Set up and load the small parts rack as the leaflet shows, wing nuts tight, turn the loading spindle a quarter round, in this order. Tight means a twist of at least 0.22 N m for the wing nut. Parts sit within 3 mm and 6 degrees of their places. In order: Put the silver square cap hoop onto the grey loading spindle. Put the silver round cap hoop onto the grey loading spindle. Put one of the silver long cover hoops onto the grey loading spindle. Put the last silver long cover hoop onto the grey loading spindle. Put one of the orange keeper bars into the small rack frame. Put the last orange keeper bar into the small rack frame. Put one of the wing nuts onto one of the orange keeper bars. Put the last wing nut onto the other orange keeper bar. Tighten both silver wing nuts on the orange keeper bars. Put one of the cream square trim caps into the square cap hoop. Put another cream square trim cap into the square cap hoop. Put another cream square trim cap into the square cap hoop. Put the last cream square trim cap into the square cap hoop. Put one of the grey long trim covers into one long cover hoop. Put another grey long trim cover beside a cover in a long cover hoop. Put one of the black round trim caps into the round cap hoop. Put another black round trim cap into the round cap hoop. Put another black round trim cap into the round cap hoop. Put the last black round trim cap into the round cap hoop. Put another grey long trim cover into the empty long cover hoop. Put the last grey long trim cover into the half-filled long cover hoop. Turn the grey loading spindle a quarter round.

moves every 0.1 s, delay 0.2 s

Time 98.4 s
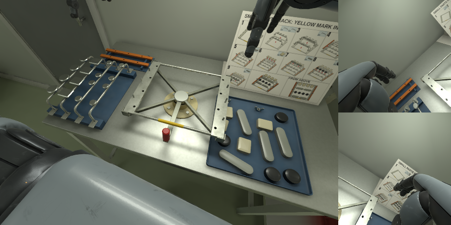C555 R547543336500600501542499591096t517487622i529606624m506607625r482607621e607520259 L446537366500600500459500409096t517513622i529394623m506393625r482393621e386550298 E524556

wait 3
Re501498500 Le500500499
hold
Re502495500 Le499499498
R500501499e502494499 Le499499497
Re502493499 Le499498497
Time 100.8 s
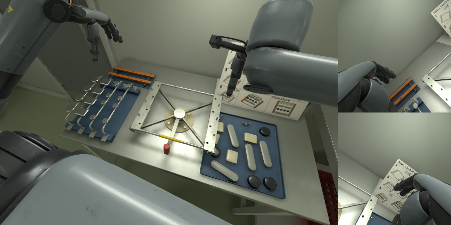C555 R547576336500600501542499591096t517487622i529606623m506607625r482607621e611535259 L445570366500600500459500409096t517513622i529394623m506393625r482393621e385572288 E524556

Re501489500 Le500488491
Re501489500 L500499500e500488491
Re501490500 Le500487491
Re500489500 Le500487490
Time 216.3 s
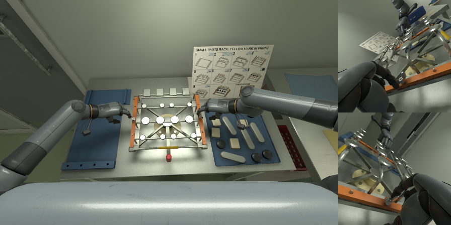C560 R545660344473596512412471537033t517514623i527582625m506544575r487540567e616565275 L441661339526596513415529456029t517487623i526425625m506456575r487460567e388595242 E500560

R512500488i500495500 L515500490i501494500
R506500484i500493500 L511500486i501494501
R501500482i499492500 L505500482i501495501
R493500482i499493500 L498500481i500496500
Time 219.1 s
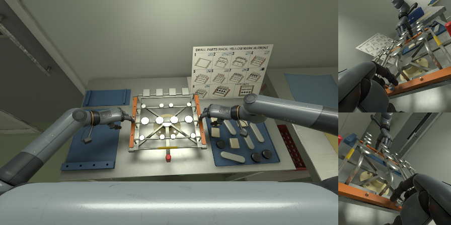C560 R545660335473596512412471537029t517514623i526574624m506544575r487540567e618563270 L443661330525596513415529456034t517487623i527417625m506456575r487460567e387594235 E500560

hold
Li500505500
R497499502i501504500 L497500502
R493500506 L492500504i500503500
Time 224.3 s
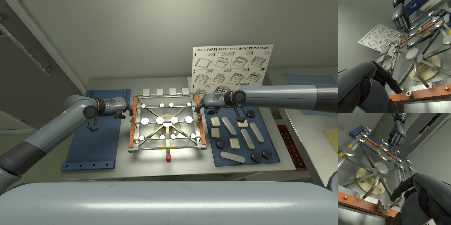C560 R542652343492599511405489530015t517528623i526573625m506544575r487540566e613548284 L446653339511599513416516449008t517471623i525437625m506456574r487460566e383590243 E500560

R497500499500490496500i500496500 L508498498499490506500t501495499i500505498m500500499r500500499e509511496
R501501501501487499500i500497499 L506499499499489505500t500501501i500497501m500500501r500500501
R499500500500486500500t500505499i499493498m500500498r500500498 L507499499498488505500
R499500498499486500500t500501500i500498500m500500501r500500499 L507499499498488505500
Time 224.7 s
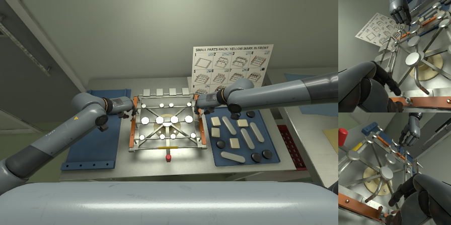C560 R538651342503599512402500519007t517530623i525563625m506544575r487540567e607540292 L450652338500599511420506440003t517468623i525442624m506456575r487460567e386593244 E500560

R500499499500481500500t500504499i500496499m500500499r500500498 L505499499499482504500
R500500500500472501500t499499501i500504501m500500501r500500501 L502500499500473502500
R499500500500466501500 L499500500500467500500
R499500500500465501500t500498501m500500501e486516513 L498500500500465500500
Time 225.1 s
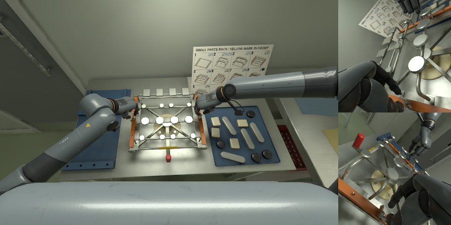C560 R537651342500599512400501496002t517533623i525558624m506544574r487540566e607546291 L452652338491599508434500425005t517469624i525439625m506456575r487460567e392600241 E500560

R499501500500464500500 L499501500500464501500
R499501500500464500500 L499502500500465501500
R500501500500465499500 L499502500500466500500
R500500501500465499500e476506519 L500501499500465500500
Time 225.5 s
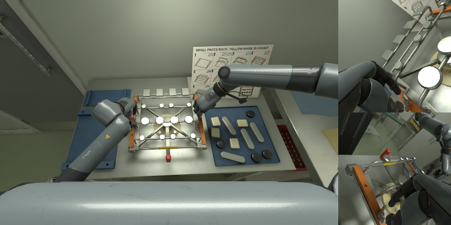C560 R537651342493599511415500447005t517532624i525562625m506544575r487540567e603554295 L452652337489599502479500402005t517469624i525439625m506456575r487460567e409611234 E500560

R500500500500465499500 L500501499500465501500
R500501500500465499500 L500502499499466501500e528507515
R500501501501465499500 L501502499499466501500e512502524
R501501501501466499500 L501501500499466501500e509501528
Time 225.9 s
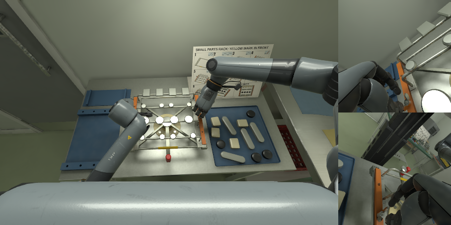C560 R537651341488599506452500412005t517531624i525562625m506544575r487540567e594557302 L452652337489599497529500404005t517469624i525439625m506456575r487460567e426617234 E500560

R500501500501474499500 L500501500499475501500e508501522
R500501500501488499500 L500500500500489500500
hold
hold
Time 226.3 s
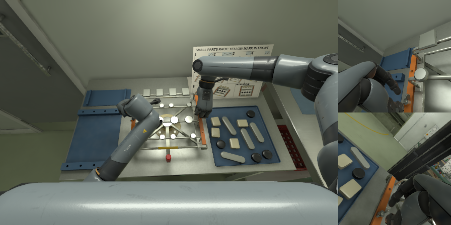C560 R537651341487599501497501400005t517531624i525562625m506544575r487540567e585558307 L452652336491599492569500428005t517469624i525439625m506456575r487460567e432618243 E500560

hold
hold
hold
L499501501
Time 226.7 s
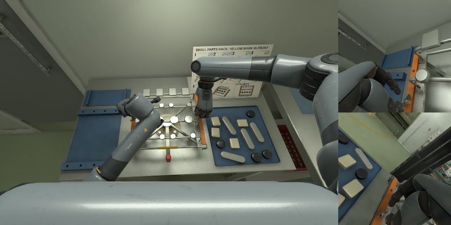C560 R537651341488599501500501400005t517531624i525562625m506544575r487540567e585558308 L452652337491599492571501429005t517469624i525439625m506456575r487460567e431618244 E500560

hold
hold
R500500500500501500500 L500501500500502500500
R500505500500507500500 L499506500499512500500
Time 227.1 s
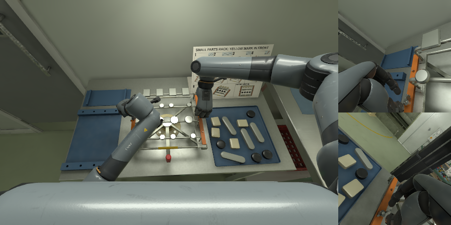C560 R537652341488599501500501400005t517531624i525562625m506544575r487540567e585558307 L452652337491599492571500429005t517469624i525439625m506456575r487460567e432618244 E500560

R500510500500512500500 L498510500499522501500
R500512499500509500500 L498513499500517500500
R500511499500506500500 L499513499501509500500
R500508500500515500500 L500508500500515500500
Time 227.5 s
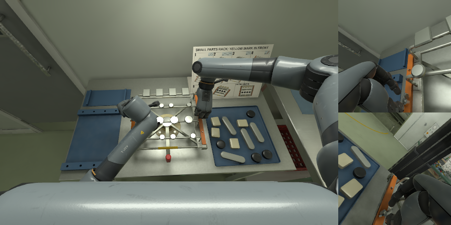C560 R537654341488599502491501400005t517531624i525562625m506544575r487540567e585559306 L452655337489599492558500418005t517469624i525439625m506456575r487460567e427618242 E500560

R500503500500528500500e516498491 L500502501500526500500e469490493
R500500500500534500500 L501500500500532499500
R500500500500536500500 L500500499500534499500
R500500500500536501500i500499500e525493483 L500500500500535500500t499498499
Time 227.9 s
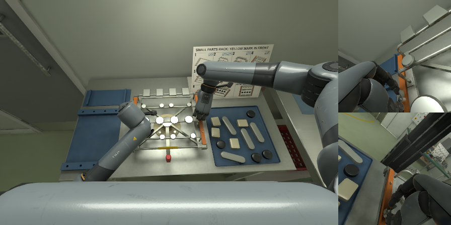C560 R537657341489599505467501406005t517531624i525562625m506544575r487540567e588561304 L451658337487599495535500406006t517470624i525439625m506456575r487460567e418615239 E500560

R500499500500536501500t501501499 L500500500500535500500t499498499
R500500500500535500500t502501499 L500500501500534499500
R500500501500536500500e520488485 L500500501500534499500t498497499e460471513
R501499500501536501500 L500499500500535499500i500502499
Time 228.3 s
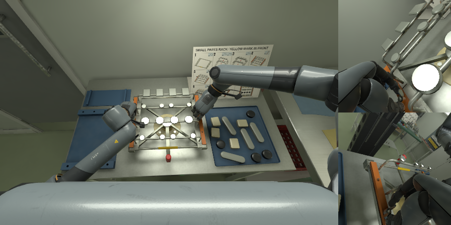C560 R537657341493599510424501435006t515530624i525562625m506544575r487540567e598559298 L451659337486599501485499401007t518470624i525437625m506456575r487460567e403608239 E500560

R501499501501535500500t503502500 L501500500500534499500
R501500501501531500500t504502500e508480495 L501500500500529499500i500503499
R501500501501525500500 L501499500500524500500t497496499
R501500501500523500500t505502500 L501500500499522500500t498496499i499504499m500500499r500500499
